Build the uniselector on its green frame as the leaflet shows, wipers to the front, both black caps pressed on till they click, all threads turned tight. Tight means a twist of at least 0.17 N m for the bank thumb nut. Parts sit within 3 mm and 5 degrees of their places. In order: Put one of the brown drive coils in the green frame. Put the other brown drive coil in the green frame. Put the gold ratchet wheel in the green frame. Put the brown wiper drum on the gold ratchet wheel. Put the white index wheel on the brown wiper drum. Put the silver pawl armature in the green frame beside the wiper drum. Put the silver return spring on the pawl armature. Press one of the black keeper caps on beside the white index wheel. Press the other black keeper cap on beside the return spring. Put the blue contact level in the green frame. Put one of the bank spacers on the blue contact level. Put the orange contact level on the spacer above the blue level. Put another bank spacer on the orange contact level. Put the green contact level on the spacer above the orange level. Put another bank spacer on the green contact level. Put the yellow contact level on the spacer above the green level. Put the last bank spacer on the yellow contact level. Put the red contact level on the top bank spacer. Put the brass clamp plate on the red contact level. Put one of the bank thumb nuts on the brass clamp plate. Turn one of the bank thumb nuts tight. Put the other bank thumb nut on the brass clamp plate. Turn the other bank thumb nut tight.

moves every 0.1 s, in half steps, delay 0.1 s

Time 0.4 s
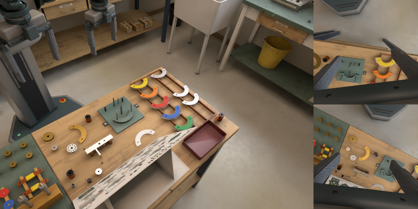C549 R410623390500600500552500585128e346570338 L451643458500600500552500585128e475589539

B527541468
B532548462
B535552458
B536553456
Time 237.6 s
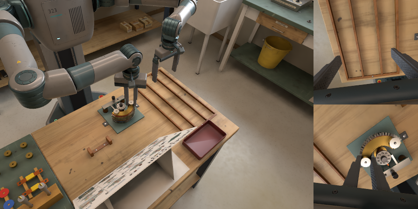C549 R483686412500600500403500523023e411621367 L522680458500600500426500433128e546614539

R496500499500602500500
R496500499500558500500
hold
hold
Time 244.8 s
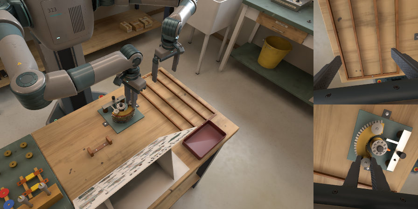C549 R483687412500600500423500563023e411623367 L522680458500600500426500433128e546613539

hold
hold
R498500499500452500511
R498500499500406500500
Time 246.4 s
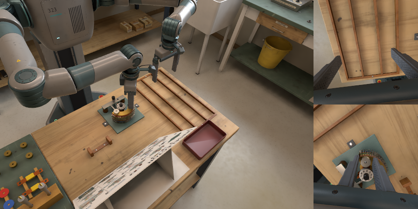C549 R483687412500600500523500403034e411619367 L522680458500600500426500433128e546613539

R497498501500356500500
R498498499500356500500
R497498501500356500500
R498498499500354500500
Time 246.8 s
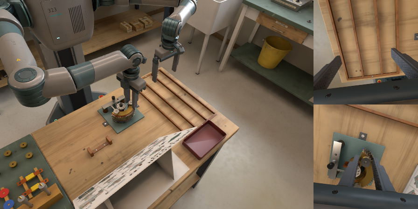C549 R483687412500600500588500452034e411619367 L522680458500600500426500433128e546613539

R496498499500354500500
R496498499500356500500
R496498500500356500500
R497498501500356500500
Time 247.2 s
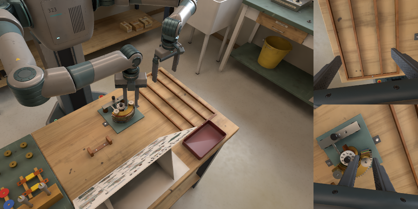C549 R483687412500600500594500533034e411618366 L522680458500600500426500433128e546613539

R497498501500356500500
R498498499500356500500
R498498499500354500500e502490501
R498498499500354500500
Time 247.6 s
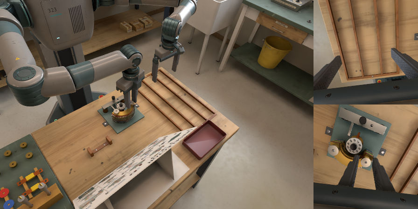C549 R483687412500600500539500592034e410617366 L522680458500600500426500433128e546614539

R497498501500356500500
R497498501500364500482
R497498501498402499500
R496498500498446499500
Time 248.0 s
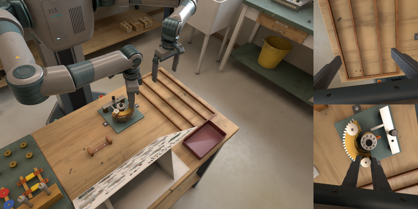C549 R483687412500600500464500593024e411616366 L522680458500600500426500433128e546614539

hold
R496498499500502500500
R496498499500546500491
R496498499500592500500
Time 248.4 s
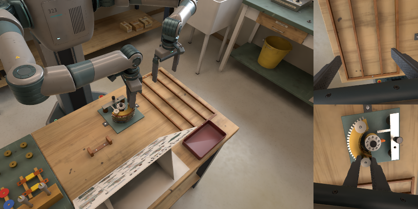C549 R483687412500600500462500592024e411616366 L522680458500600500426500433128e546614539

R496498499500626500500
R496498499500640500500
R496498499500644500500
R496498499500646500500
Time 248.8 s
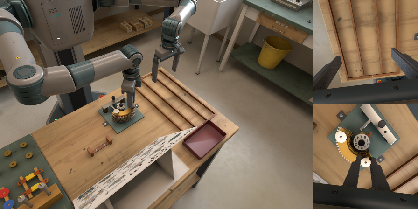C549 R483687412500600500535500594024e411617366 L522680458500600500426500433128e546614539

R496498499500646500500
R496498499500646500500
R496498499500646500500
R496498499500646500500
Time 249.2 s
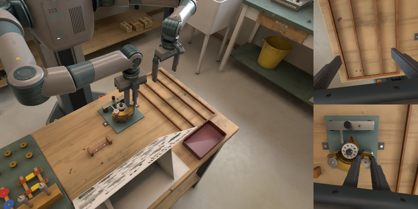C549 R483687412500600500593500537024e411617366 L522680458500600500426500433128e546614539

R496498499500646500500
R496498499500646500500
R496498499500646500500
R496498499500646500500
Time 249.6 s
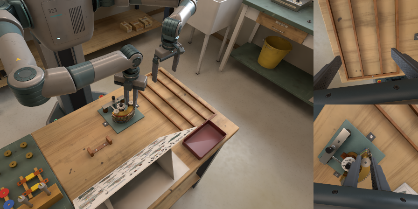C549 R483687412500600500590500456024e411618366 L522680458500600500426500433128e546614539

R496500499500646500500
R496500499500648500500
R496500499500648500500
R496500499500646500500e500500500
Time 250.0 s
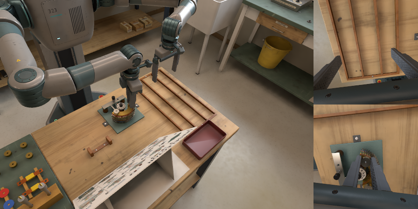C549 R483687412500600500527500404024e411620367 L522680458500600500426500433128e546614539

R496500499500646500500
R496500499500646500500
R496500499500646500500
R496500499500646500500
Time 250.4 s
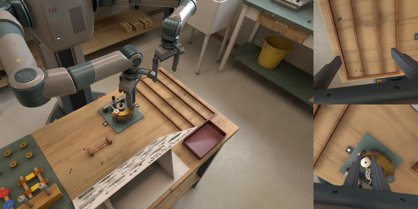C549 R483687412500600500447500415024e411619366 L522680458500600500426500433128e546614539

R496500499500646500500
R496500499500646500500
R496500499500646500500
R496500499500646500500
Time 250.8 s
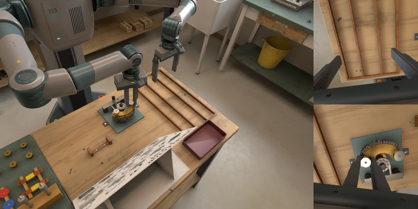C549 R483687412500600500401500483024e411621367 L522680458500600500426500433128e546614539

R496500499500646500500
R496500499500640500500
R496500499500600500500
R496500499500556500500
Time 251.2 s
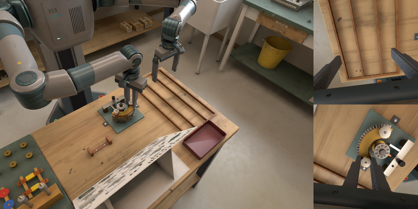C549 R483687412500600500418500557024e411622367 L522680458500600500426500433128e546614539

hold
hold
hold
hold
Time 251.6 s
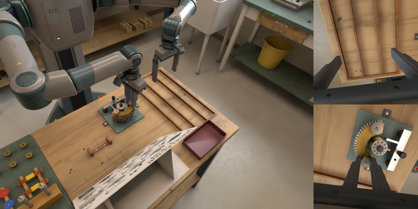C549 R483687412500600500423500564024e411622367 L522680458500600500426500433128e546614539

R496500499500454500511
R496500499500406500500
R496500499500370500500
R497498501500358500500
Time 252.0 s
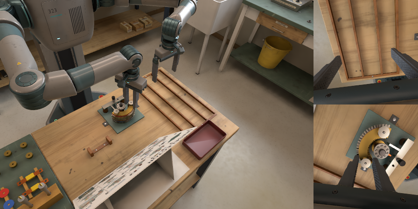C549 R483687411500600500404500528035e410622366 L522680458500600500426500433128e546614539

R499498502500356500500
R499498502500356500500
R497498501501356498500
R496498500501356498500
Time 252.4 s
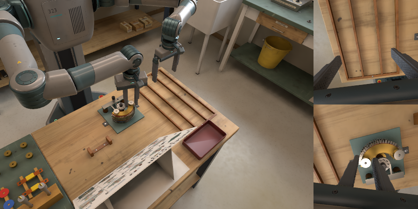C549 R483687412500600500414500448035e411621367 L522680458500600500426500433128e546614539

R496498500501356498500
R497498501500356500500
R497498501500354500500
R498498499500354500500
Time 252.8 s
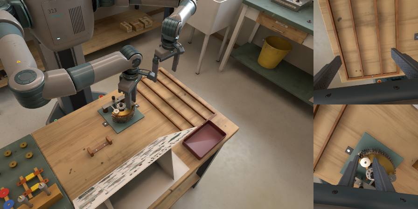C549 R483687412500600500481500402035e411620367 L522680458500600500426500433128e546614539

R498498499500354500500e500490500
R498498499501356498500
R497498501501356498500
R497498501500356500500
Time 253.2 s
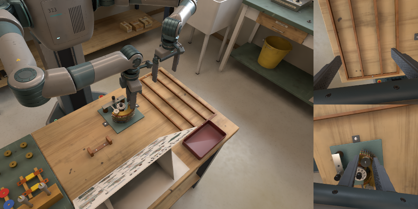C549 R483687412500600500560500420035e411618366 L522680458500600500426500433128e546613539

R498498499500356500500
R498498499500356500500
R497498501500354500500
R496498500500354500500
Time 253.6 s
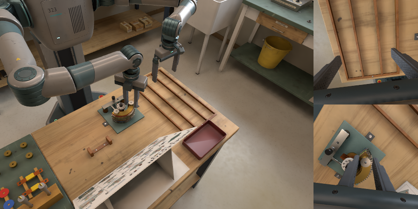C549 R483687412500600500600500491035e411618367 L522680458500600500426500433128e546613539

R496498500500354500500
R497498501500356500500
R498498499500356500500
R497498501500356500500
